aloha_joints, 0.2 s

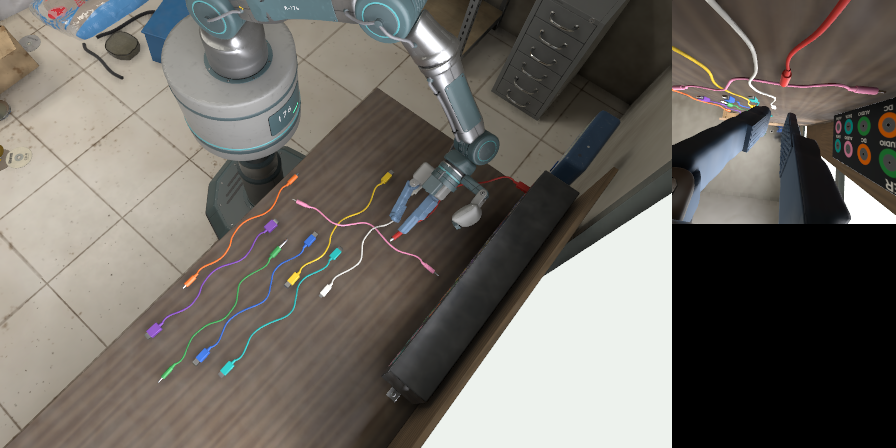R joints -4 63 82 122 -77 -23, 600 -169 68, -24 -85 -48, 93 -34 15, 19. Torso joints 258. Base. Camera 657 -610 1067, -18 34 -92, 87 50 1
[-0.066, 1.097, 1.437, 2.123, -1.343, -0.408, 0.21, 0.258, 0.000, 0.000, 0.000]

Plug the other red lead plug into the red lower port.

[-0.065, 1.129, 1.417, 2.111, -1.337, -0.392, 0.21, 0.258, 0.000, 0.000, 0.000]
